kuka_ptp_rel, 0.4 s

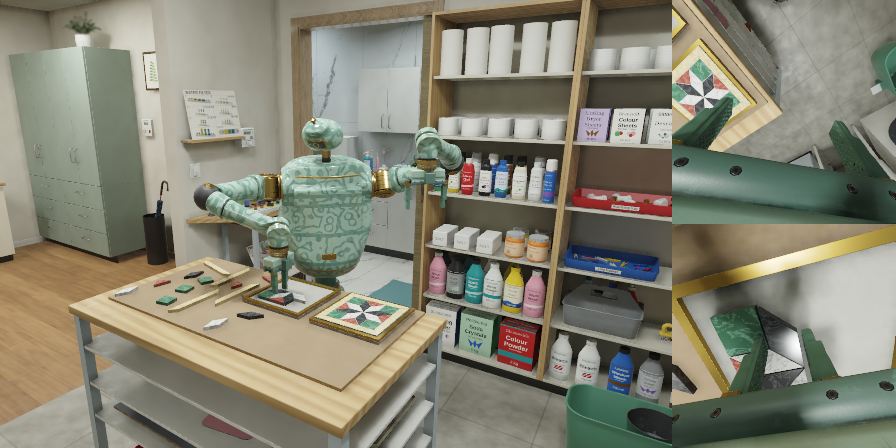R joints 103 46 -114 115 110 -84 45, 424 -206 924, 0 0 -100, -75 66 0, 40. L joints 127 48 -95 89 162 -138 96, 481 285 1218, 0 0 -100, 0 100 0, 110. Torso joints 338. Base. Camera 1949 -208 1555, -96 13 -26, 13 99 0

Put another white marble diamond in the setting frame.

R: PTP_REL {A1 3.79, A2 4.37, A3 0.82, A4 2.41, A5 4.45, A6 -3.57, A7 -3.76}
L: PTP_REL {A1 0.03, A2 -0.12, A3 -0.03, A4 -0.03, A5 0.02, A6 0.01, A7 0.07}
